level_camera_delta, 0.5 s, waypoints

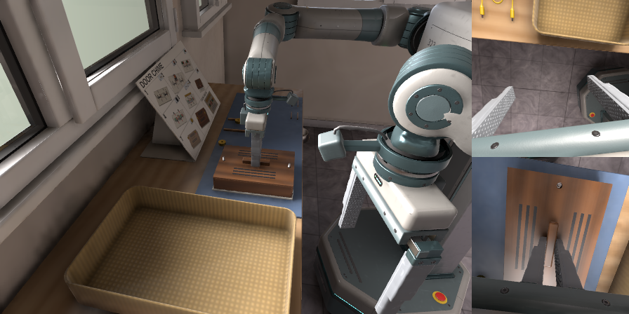R 56 526 689, 0 100 0, -18 0 -98, 15. L 185 377 258, 0 100 0, -6 0 100, 128. Base. Camera 1351, 0 60 80, 100 0 0

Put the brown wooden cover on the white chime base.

R501501501500500500512 L500500500 B500500500
